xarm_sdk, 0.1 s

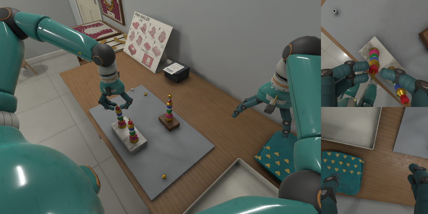R 596 -343 224, 0 1 -100, 0 100 1, 126, tips 0 -75 146, 12 74 147, -12 74 147. L 419 136 151, 0 0 -100, 50 -87 0, 19, tips 0 19 129, 12 -17 131, -12 -17 131. Base. Camera 135 -301 642, 56 43 -71, 59 -80 -2
right.set_servo_cartesian([595.7, -342.9, 223.8, 179.2, 0.0, 180.0])
right.set_gripper_position(850)
right.move_thumb(0.0, -74.9, 145.6)
right.move_index(11.5, 73.6, 146.7)
right.move_middle(-11.5, 73.6, 146.7)
left.set_servo_cartesian([418.6, 135.6, 150.6, -179.7, 0.0, 29.7])
left.set_gripper_position(128)
left.move_thumb(0.0, 18.7, 129.2)
left.move_index(11.5, -17.4, 130.9)
left.move_middle(-11.5, -17.3, 130.7)
base.move(0.0, 0.0, 0.0)

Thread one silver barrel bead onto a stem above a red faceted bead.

right.set_servo_cartesian([595.4, -343.0, 223.9, 179.2, 0.0, 180.0])
left.set_servo_cartesian([418.6, 135.6, 182.6, -179.8, 0.0, 29.8])
left.set_gripper_position(104)
left.move_thumb(0.0, 16.6, 129.2)
left.move_index(11.5, -16.3, 130.8)
left.move_middle(-11.5, -16.1, 130.7)
